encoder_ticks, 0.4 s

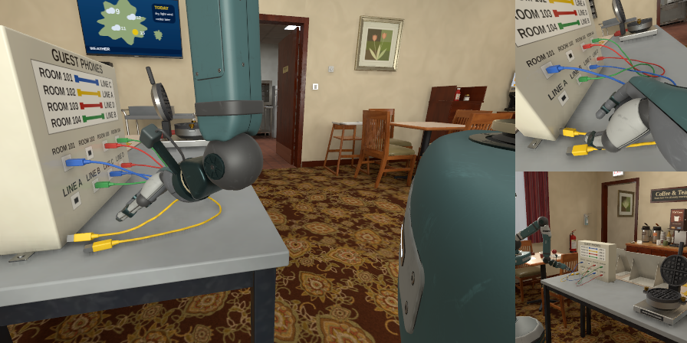R joints -2 47 136 -66 67, 559 56 845, 58 58 -57, 70 -71 0, 15, tips 15 26 125, 15 68 125, 6 44 74. Torso joints 620. Base. Camera 153 235 1023, 56 -78 -28, -81 -59 0
2023,2581,3595,1302,2813,15,15,26,125,15,68,125,6,44,74,620,0,0,2048

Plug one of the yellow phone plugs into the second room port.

2020,2591,3591,1297,2814,14,15,26,125,15,68,125,6,44,75,620,0,0,2048
